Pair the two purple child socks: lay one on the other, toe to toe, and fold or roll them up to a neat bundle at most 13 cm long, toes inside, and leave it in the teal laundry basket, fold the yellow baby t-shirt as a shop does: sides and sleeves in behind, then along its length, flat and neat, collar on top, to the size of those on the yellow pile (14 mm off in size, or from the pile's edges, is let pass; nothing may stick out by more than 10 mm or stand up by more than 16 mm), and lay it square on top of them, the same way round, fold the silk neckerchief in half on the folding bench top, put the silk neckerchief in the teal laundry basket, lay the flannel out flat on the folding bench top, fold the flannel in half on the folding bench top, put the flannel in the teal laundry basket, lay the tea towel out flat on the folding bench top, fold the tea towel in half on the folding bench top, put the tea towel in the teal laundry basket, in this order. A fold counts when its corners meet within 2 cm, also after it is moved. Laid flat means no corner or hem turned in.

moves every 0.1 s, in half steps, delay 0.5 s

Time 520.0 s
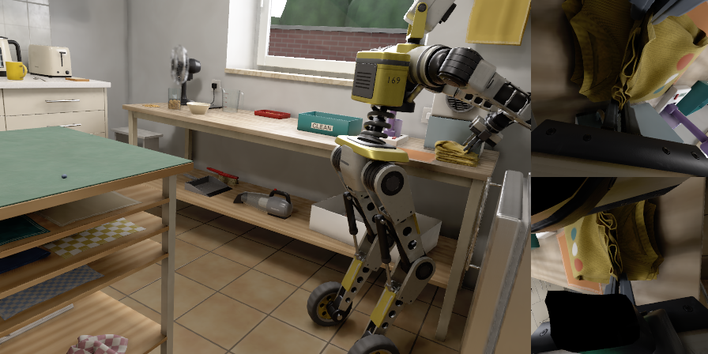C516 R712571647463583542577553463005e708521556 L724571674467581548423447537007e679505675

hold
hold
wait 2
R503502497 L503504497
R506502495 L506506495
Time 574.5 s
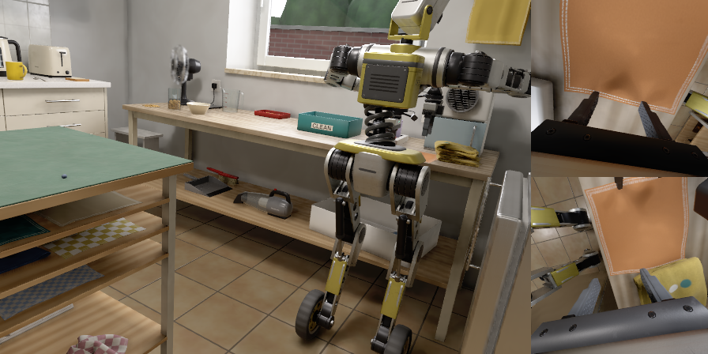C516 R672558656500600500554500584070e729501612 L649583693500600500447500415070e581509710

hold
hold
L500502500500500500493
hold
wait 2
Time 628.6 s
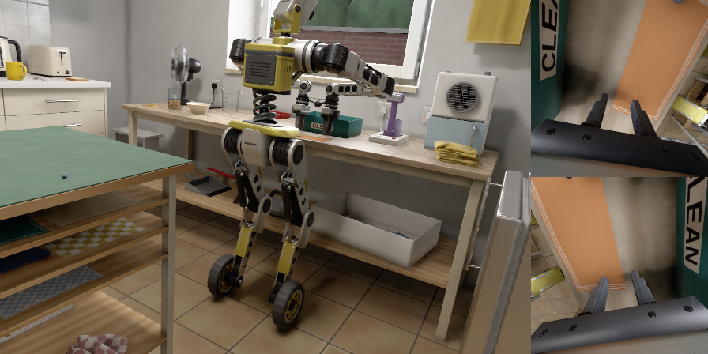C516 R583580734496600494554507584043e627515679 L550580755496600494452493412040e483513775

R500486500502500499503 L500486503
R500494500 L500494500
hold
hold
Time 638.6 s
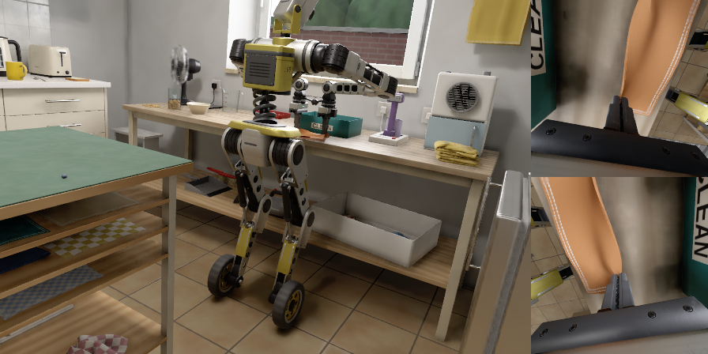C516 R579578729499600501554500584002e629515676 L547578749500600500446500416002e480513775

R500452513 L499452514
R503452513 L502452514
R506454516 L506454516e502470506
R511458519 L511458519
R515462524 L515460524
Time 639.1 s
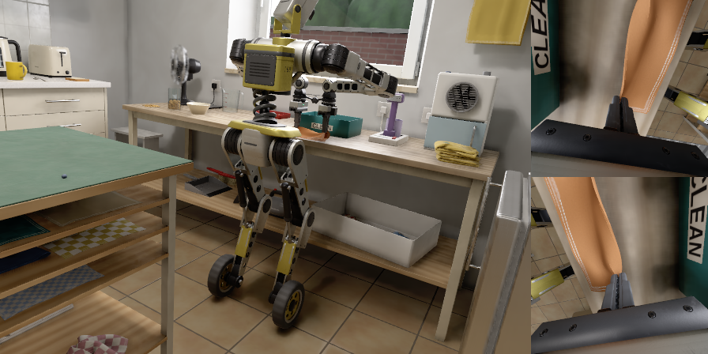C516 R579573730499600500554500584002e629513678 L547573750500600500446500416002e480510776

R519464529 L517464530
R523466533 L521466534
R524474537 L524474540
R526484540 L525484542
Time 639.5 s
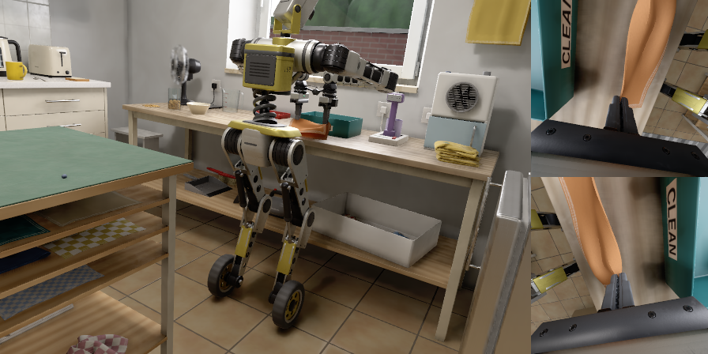C516 R580564733499600500553500584002e629508680 L548564753500600500446500416002e480504777

R528492542 L526492543
R529500544e488486520 L526498543
R530504545e485490523 L529504546
R532506547 L530508548
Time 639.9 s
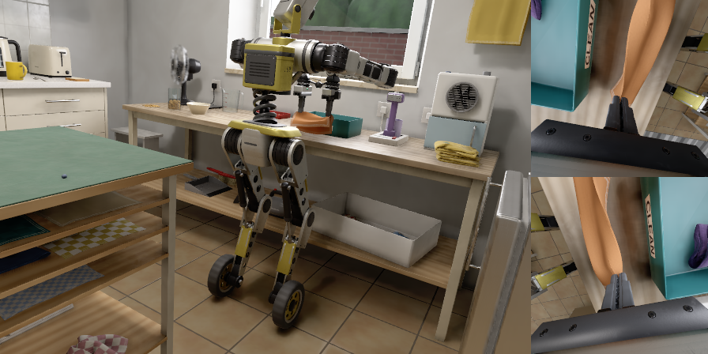C516 R584556741499600500554500584002e628504683 L553556761500600500446500416002e482501777

R529508544 L526508546
R526510540 L525510542
R524514537 L522514539
R522520532 L520520533
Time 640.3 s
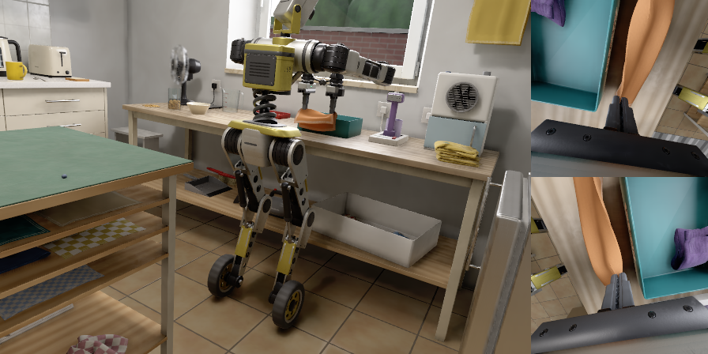C516 R590555749499600500554501584002e626502687 L558555769500600500446500416002e487500777

R519526529 L517526530
R518530527 L516530528
R518534524 L514534525
R515534521 L512534524
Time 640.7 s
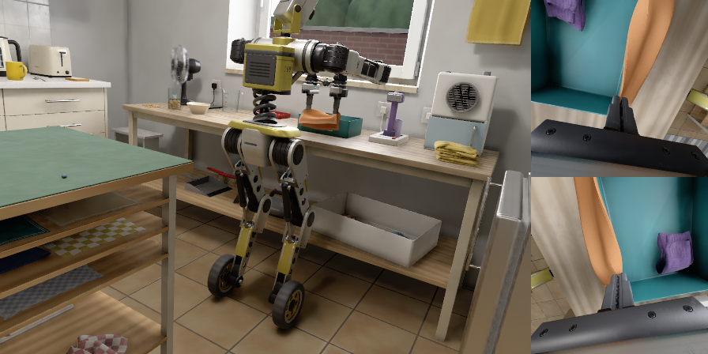C516 R596556758499600500554501584002e622502691 L564556778500600499446500416002e492501776

R514534520500500497500 L512534524
R514536520 L512536521
R514536520 L511536519
R513534518 L511534519
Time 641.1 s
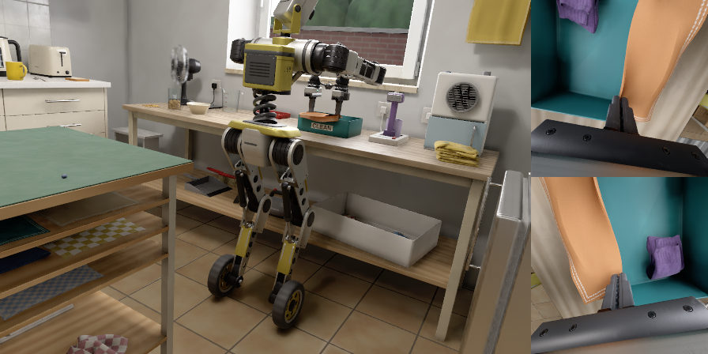C516 R599562764499600500553501585002e618505695 L568562784500600500446500416002e497503774

R509526513 L507528515
R508518509 L505520509
R504510505 L502508506
L500502503
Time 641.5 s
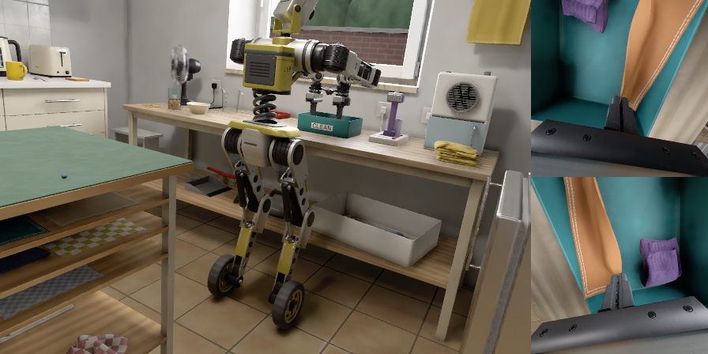C516 R602569769500600500554500584002e613508698 L571569789500600500446500416002e502507772

hold
R502500499
hold
hold
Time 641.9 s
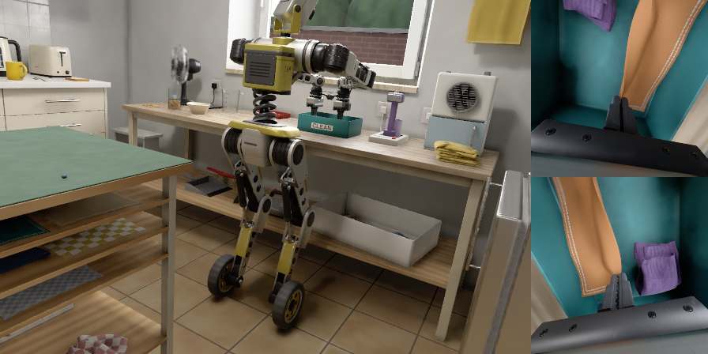C516 R604574771500600500554500584002e610509700 L572574792500600500446500416002e504509770

hold
hold
hold
R504506502 L503506503
R508512506 L506512508
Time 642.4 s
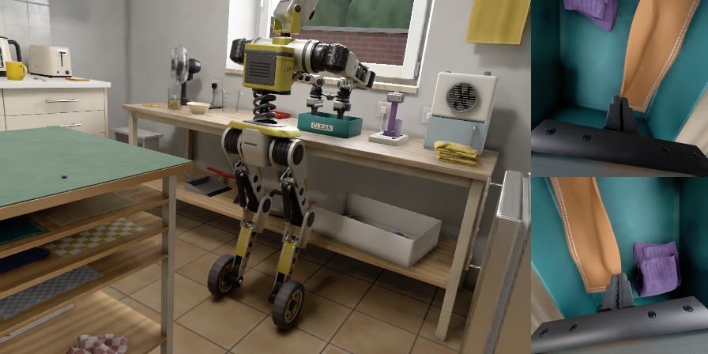C516 R604574771500600500554500584002e611509700 L572574792500600500446500416002e504509770

R509516508 L508516509
R509516508 L506516510
R506516508 L505516509
R506514508 L504514507
R505512506 L504514507
R504512505 L502512506
R504510505 L501510504
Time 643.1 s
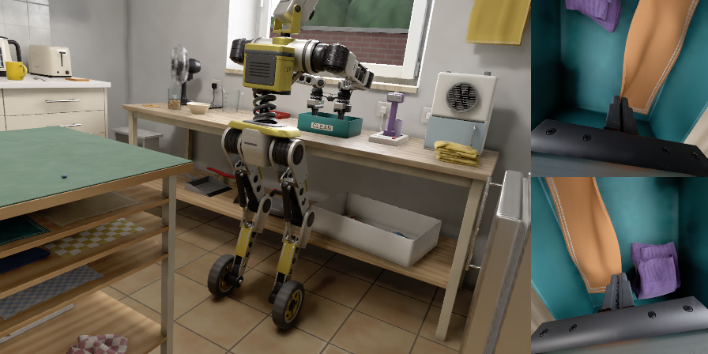C516 R606577773500600500554500584002e608510702 L574577793500600500446500416002e507510768

R504510502 L501506504
hold
L500506503
hold
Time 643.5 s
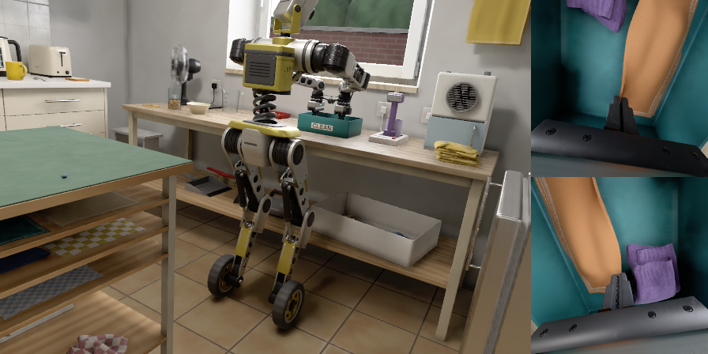C516 R606579774500600500554500584002e605511703 L575579794500600500446500416002e510511767

hold
R503502500 L500502503
R503496500 L500498503
R503490500 L500494503
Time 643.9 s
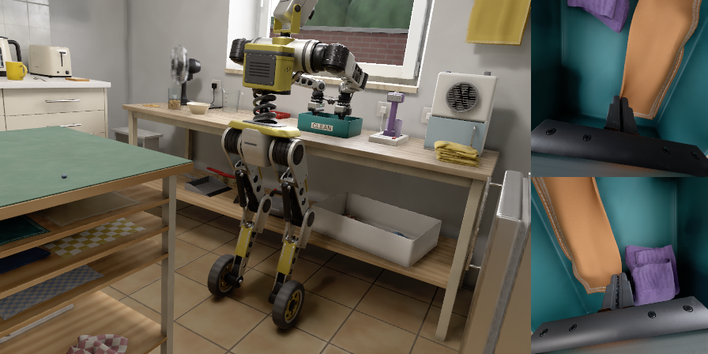C516 R607580775500600500554500584002e604511704 L575580795500600500446500416002e510511766

R503484500 L501490502
R503484500 L501490502
R503488500 L501492502
R501494502
hold
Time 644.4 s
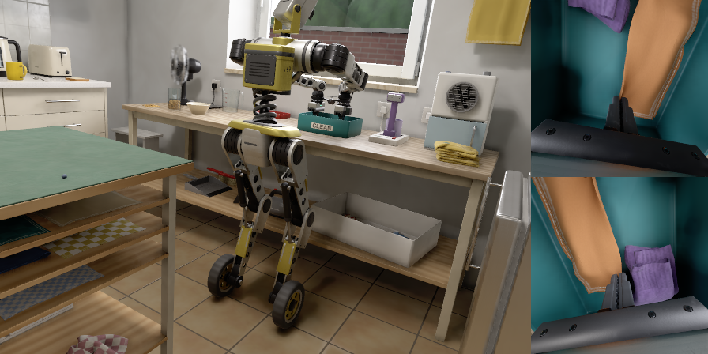C516 R607579775500600500554500584002e604511704 L575580795500600500446500416002e510511766

hold
hold
hold
R498502494 L499502498e500492503
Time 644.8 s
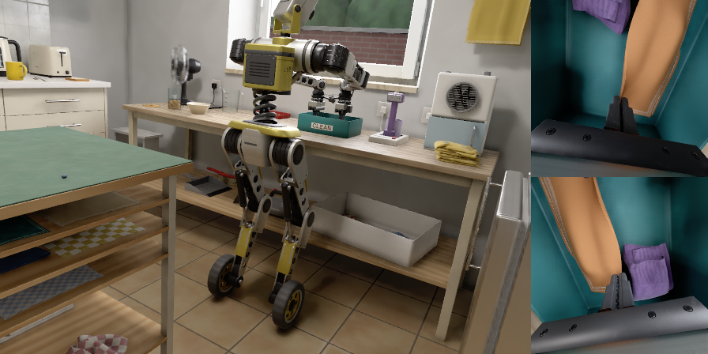C516 R607576775500600500554500584002e605510704 L576578795500600500446500416002e511510766

R494506490 L496504495
R494508487 L495504494
R492508488 L495504494
R494506490e512498492 L495504494
R497506490500500500510 L496504495500500500510
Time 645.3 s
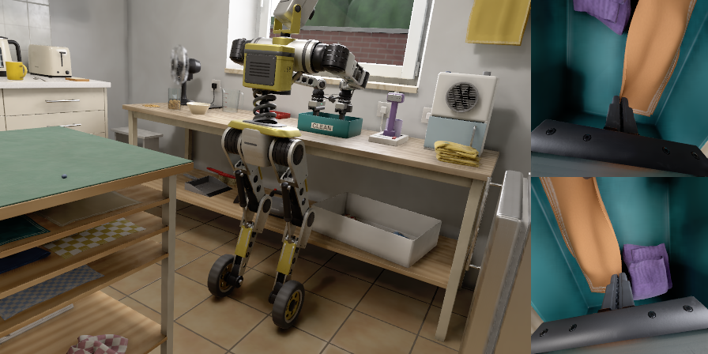C516 R607576775500600500554500584002e605510703 L576578795500600500446500416002e511509767

R498502494500500500506 L497502500500498500506
R497502497500500500509 L502500499500500500503
hold
R499498498
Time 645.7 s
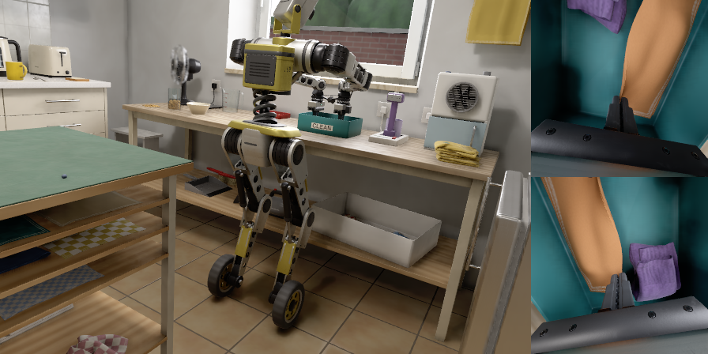C516 R605578772500600500554500584002e608511701 L575579794500600500446500416002e509509768

hold
R500500500500500500506 L500500500500500500507
R500500500
R498498501 L500498500
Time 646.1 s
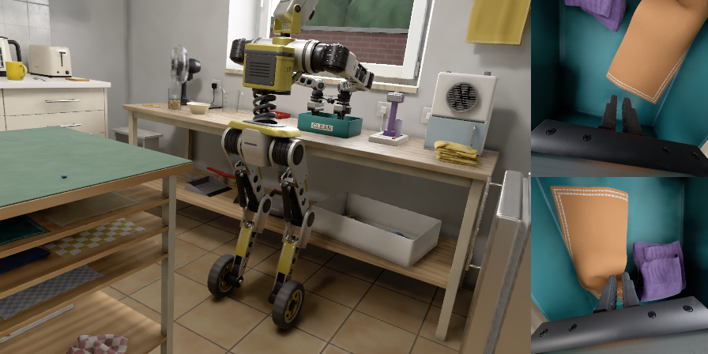C516 R605578771500600500554500584016e610511700 L574579794500600500446500416015e508510768

R500494503 L503496503
R501490504 L504494507
R503488503 L506492510
R503484503500500500504 L508488509500500500504
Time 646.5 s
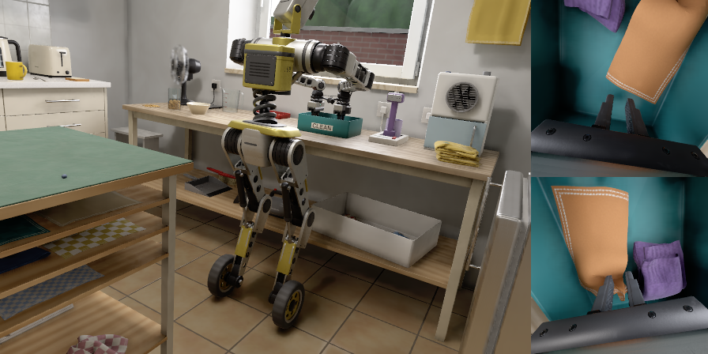C516 R605578771500600500554500584022e610511700 L574579794500600500446500416022e508510768

R501480502 L508482504
R500476500500500500503 L509476498500500500503
R500472500 L510470494
R500472500 L512468492
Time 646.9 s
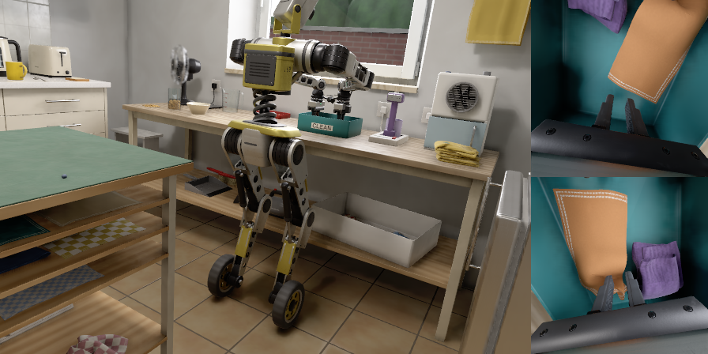C516 R605576772500600500554500584022e610510701 L575578795500600500446500416022e510509767

R500478500 L510474494
R500484500 L508482494
R500490500 L505490496
hold
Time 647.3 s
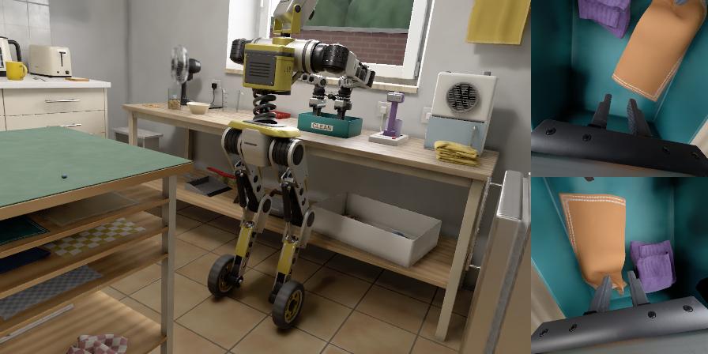C516 R605571772500600500554499584029e611507700 L577573795500600500446500416029e511507767

hold
hold
R508504494498500501503
R515508487
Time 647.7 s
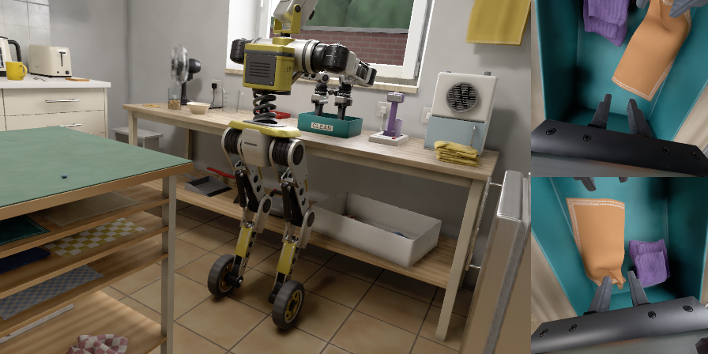C516 R605567772500600500554500584029e612506700 L579568793500600500446500416029e512505767

R523510483500500500500
R523512483
R520514486
R512516490
R508518494
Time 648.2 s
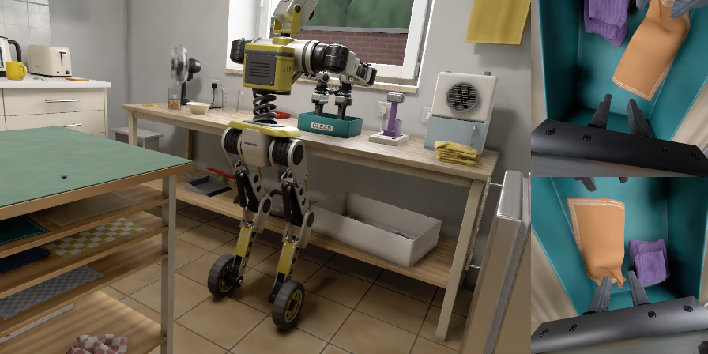C516 R606568771500600500554500584032e613506699 L579568794500600500446500416029e512505767

R503522497
R500524500
R498526501
R500522500
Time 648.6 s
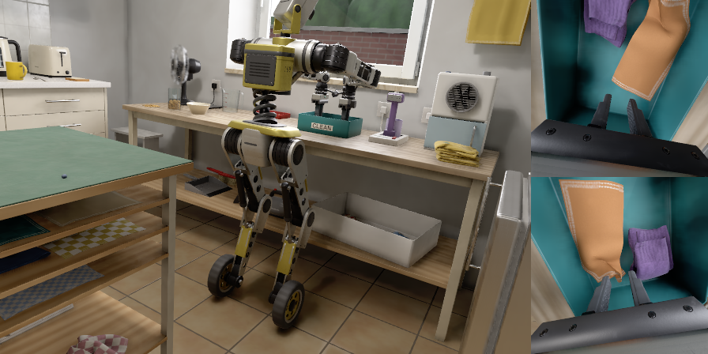C516 R611571768500600500554500584032e616508696 L579568794500600500446500416029e512505767

R500514500
R500506500
R500502500
hold
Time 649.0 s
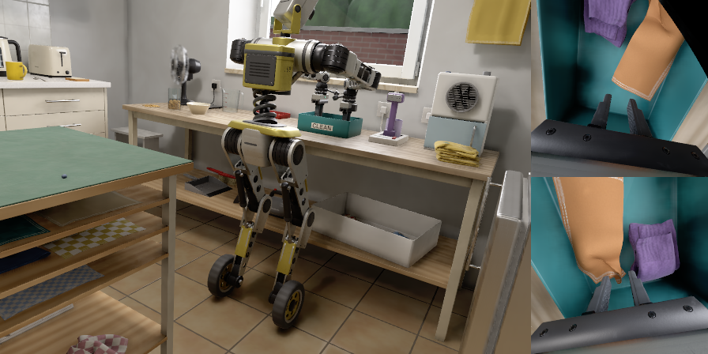C516 R611575767500600500554500584032e615510696 L579568794500600500446500416029e512505767

hold
R500506500
R498512501
R497514503
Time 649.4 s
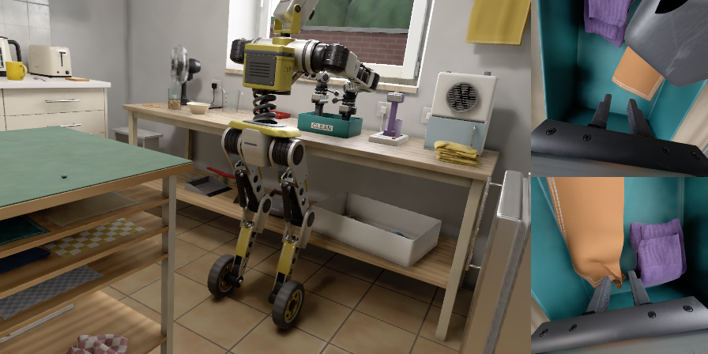C516 R611578767500600500554500584032e614511696 L579568794500600500446500416029e512505767

R497512503
hold
hold
hold
hold
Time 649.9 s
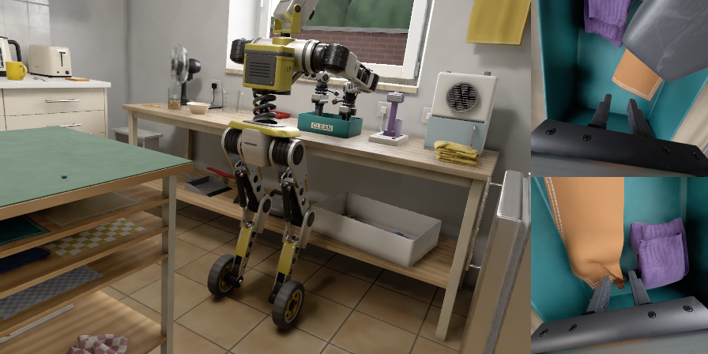C516 R611580768500600500554500584032e614512697 L579568794500600500446500416029e512505767

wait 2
R500500500500500500497
R500500500500500500496
R500500500500500500497
hold
R500500500500500500497
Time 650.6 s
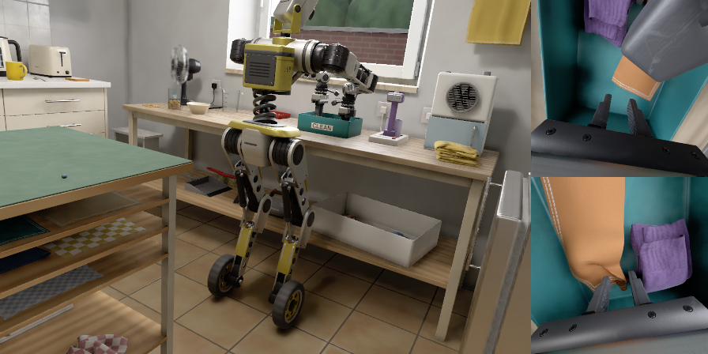C516 R611581768500600500554500584032e613513697 L579568794500600500446500416029e512505767

hold
R500500500500500500497
hold
R500500500500500500497
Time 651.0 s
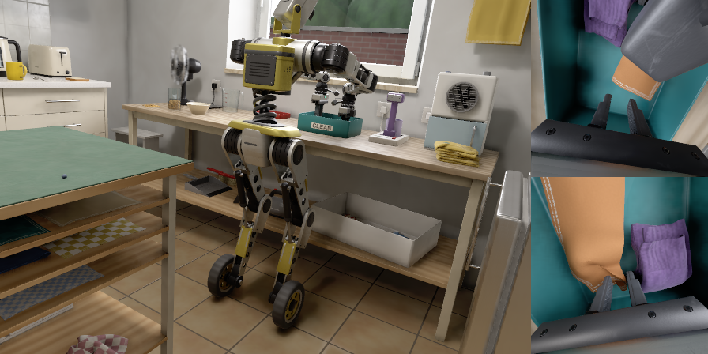C516 R611581768500600500554500584026e613513697 L579568794500600500446500416029e512505767

hold
R500500500500500500497
hold
R500500500500500500497
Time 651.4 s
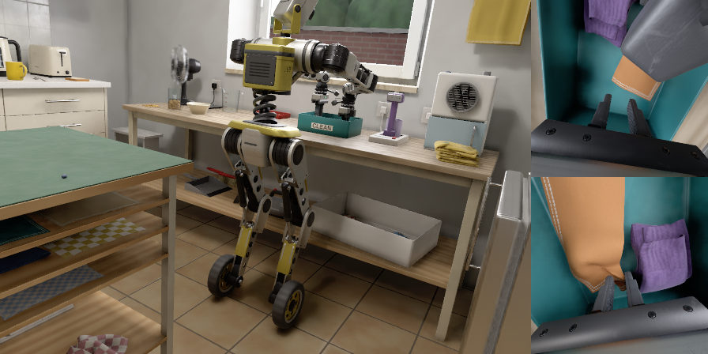C516 R611581768500600500554500584017e613513697 L579568794500600500446500416029e512505767

hold
R500500500500500500497
hold
R500500500500500500497
